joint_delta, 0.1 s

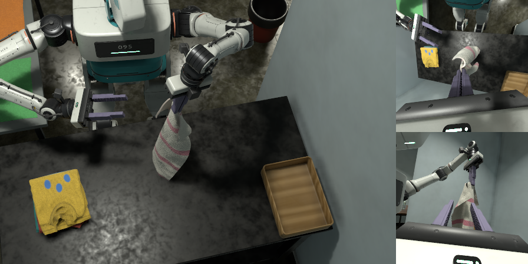R joints 83 69 -101 133 51 32 -154, 368 -27 364, 19 93 30, 98 -20 0, 53. L joints 134 26 -92 62 128 -112 -111, 454 142 485, 3 -21 -98, -34 92 -21, 3. Torso joints 285. Base. Camera 1182 7 1882, -41 12 -90, 13 99 7

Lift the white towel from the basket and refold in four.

R518507510511510486514500 L513482496460505479485498 B500500500
